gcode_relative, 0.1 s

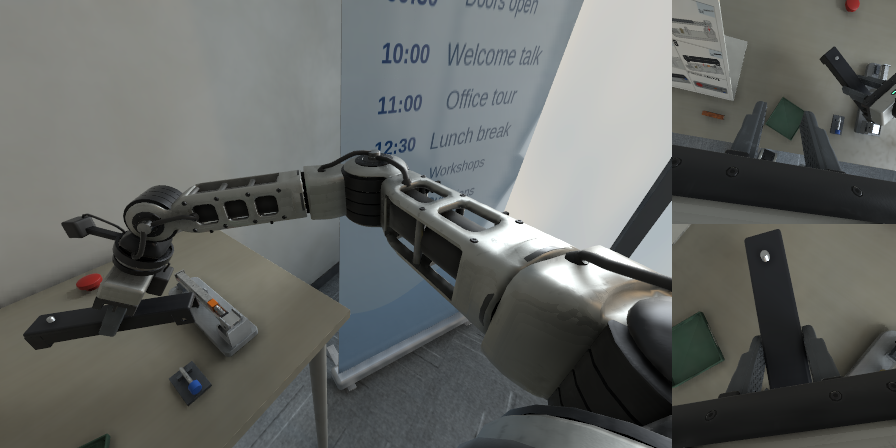R 548 43 862, 24 50 -83, 90 -43 0, 38. L 389 201 1095, 46 11 -88, 23 -97 0, 36. Base. Camera 110 -56 1207, 67 -53 -52, -62 -78 0

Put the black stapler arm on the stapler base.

T1 G91 G1 X2.0 Y-9.3 Z2.2 A0.4 B0.3 C-3.9 S27.3
